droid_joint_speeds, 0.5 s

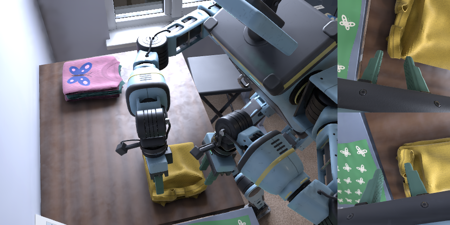R joints 126 -9 -84 58 -89 79 83, 562 160 99, 7 27 -96, -26 -92 -28, 38. L joints 124 55 -81 135 83 -90 65, 427 198 99, 25 -6 -97, -26 -97 0, 38. Torso joints 303. Base. Camera 779 607 985, -32 -57 -76, -88 48 0

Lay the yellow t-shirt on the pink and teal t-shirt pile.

[0.02, 0.10, -0.01, 0.15, 0.01, 0.06, 0.05, 0.63, 0.02, -0.11, -0.02, 0.01, 0.00, -0.02, 0.12, 0.63, -0.001, 0.000, 0.000, 0.000]
